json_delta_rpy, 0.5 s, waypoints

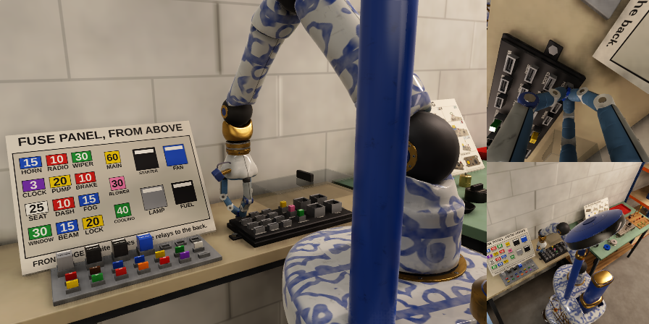R 475 154 47, 1 0 -100, 98 20 1, 1, tips 0 -11 146, 5 5 145, -5 5 144. Base. Camera -384 394 376, 94 -27 -22, -29 -96 -3

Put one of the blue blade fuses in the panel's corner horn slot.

{"arm": {"position": {"x": 0.0, "y": 0.0, "z": 4.0}, "rotation": {"roll": -0.1, "pitch": 0.2, "yaw": 0.0}, "grip": 0.02, "thumb": {"thumb_x": 0.0, "thumb_y": -1.0, "thumb_z": 0.0}, "index": {"index_x": 1.0, "index_y": 0.1, "index_z": 0.1}, "middle": {"middle_x": -1.1, "middle_y": 0.1, "middle_z": 0.1}}, "base": {"forward": 0.1, "left": 0.1, "turn_left": 0.0}}
